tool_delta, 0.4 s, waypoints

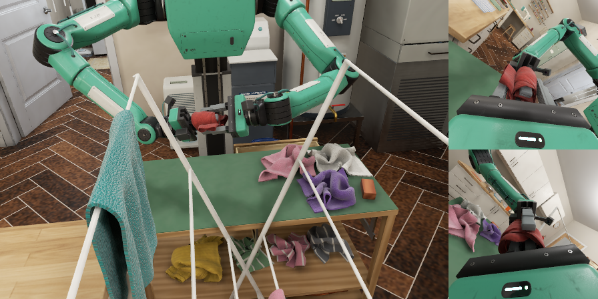R -44 470 923, 97 -20 -14, -24 -88 -42, 8. L -71 471 922, -97 20 15, -1 -63 78, 54. Base. Camera 1531, -2 53 85, 100 4 0

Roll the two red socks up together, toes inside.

R500500500500500499501 L500498500500500500497 B500500500
